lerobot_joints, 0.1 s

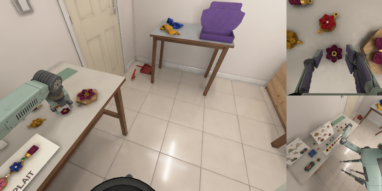R joints -66 94 92 99 106 77 -63, 807 189 38, 34 17 -93, 45 -89 0, 57. Torso joints 615. Base. Camera 231 -32 568, 66 -28 -70, -39 -92 0
{"j1.pos": -66.2, "j2.pos": 94.1, "j3.pos": 91.8, "j4.pos": 99.4, "j5.pos": 105.8, "j6.pos": 76.5, "j7.pos": -62.7, "grip.pos": 48, "t1.pos": 615.1, "forward.pos": 0.0, "left.pos": 0.0, "turn_left.pos": 0.0}

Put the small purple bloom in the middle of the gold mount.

{"j1.pos": -66.1, "j2.pos": 93.3, "j3.pos": 92.8, "j4.pos": 99.4, "j5.pos": 107.0, "j6.pos": 75.6, "j7.pos": -63.1, "grip.pos": 47, "t1.pos": 615.1, "forward.pos": 0.1, "left.pos": 0.0, "turn_left.pos": 0.0}
